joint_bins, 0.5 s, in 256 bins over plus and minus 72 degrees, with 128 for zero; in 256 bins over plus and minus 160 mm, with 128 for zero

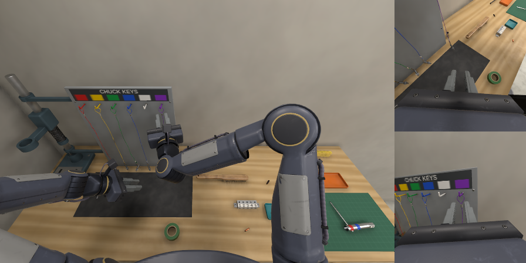R joints -23 50 32 108 28 -75 127, 538 132 401, 96 26 6, 26 -97 0, 20. L joints 58 20 30 126 36 30 59, 390 243 176, 39 -57 -72, -83 -56 0, 20. Torso joints 573. Base. Head 0 44. Camera 55 2 792, 72 0 -69, 0 -100 0

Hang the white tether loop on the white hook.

141 111 138 153 148 146 126 45 103 132 109 110 87 144 151 46 128 128 128 128 128 128
